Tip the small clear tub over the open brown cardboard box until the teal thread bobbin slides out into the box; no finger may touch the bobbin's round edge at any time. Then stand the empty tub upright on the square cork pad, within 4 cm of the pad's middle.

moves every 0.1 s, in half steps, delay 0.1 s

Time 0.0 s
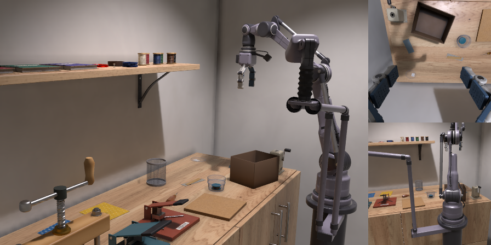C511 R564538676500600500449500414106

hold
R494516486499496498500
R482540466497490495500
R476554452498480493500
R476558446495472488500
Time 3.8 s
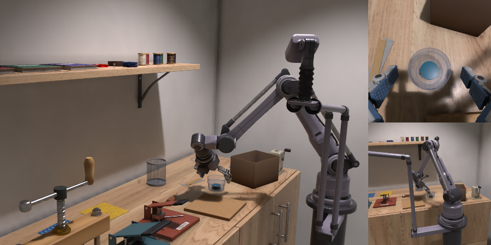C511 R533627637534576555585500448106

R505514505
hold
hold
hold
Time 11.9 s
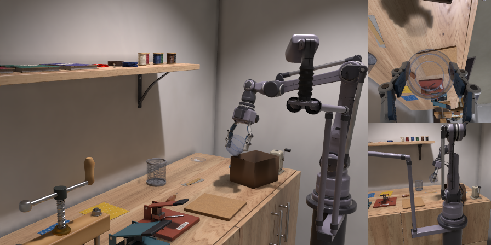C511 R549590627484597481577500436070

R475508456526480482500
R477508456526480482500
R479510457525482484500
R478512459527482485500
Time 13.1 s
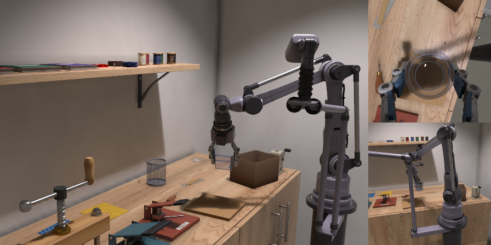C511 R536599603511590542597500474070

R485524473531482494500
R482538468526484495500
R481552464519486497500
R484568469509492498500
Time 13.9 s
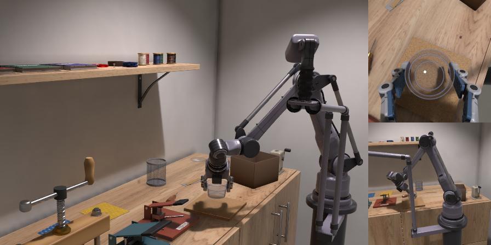C511 R530623592507576564600500490070

R500530500
R500516500
hold
hold
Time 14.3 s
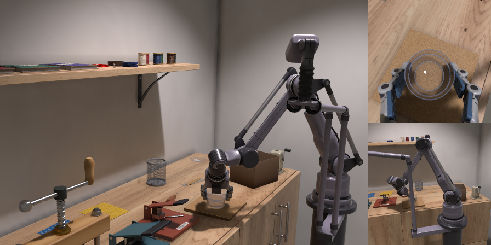C511 R530626592507576564600500490069

R499504498498500499536
hold
R500502500
hold
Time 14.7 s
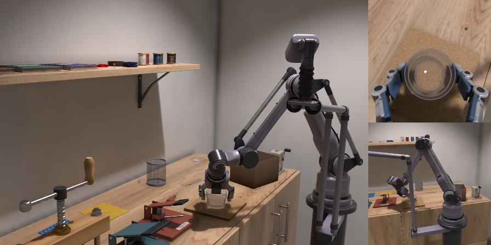C511 R530627591507577564600499490101

R500496500
R500480494
R499460487
R498444483
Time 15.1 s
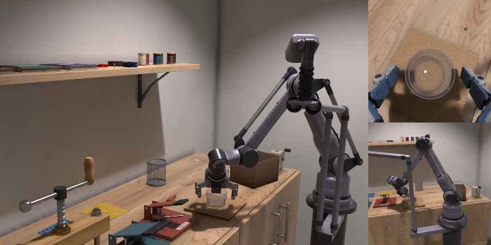C511 R530622590507577564600499490106

R497434481
R498428479
R498422477
R498426479
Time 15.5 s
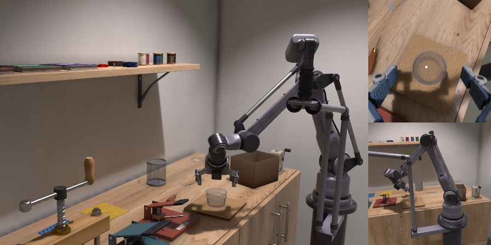C511 R529609586507577564600499490106

R497438482502500501500
R499464489
hold
hold
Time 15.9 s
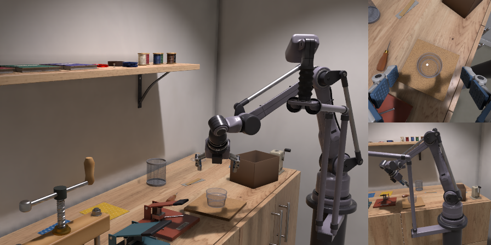C511 R529598583507577564599500490106

R500500500
hold
hold
hold
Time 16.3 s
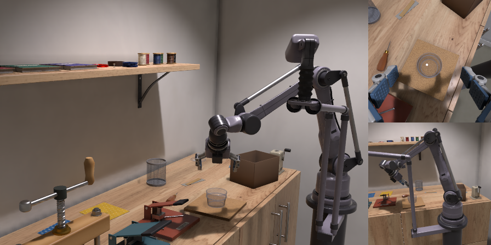C511 R529598583507576564600500490106

hold
hold
hold
hold
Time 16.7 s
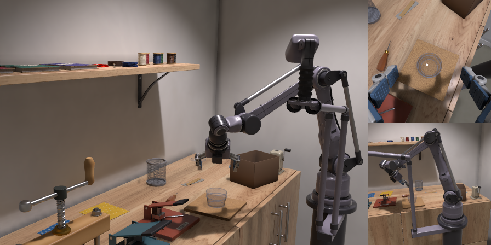C511 R529598583507576564600500490106

done
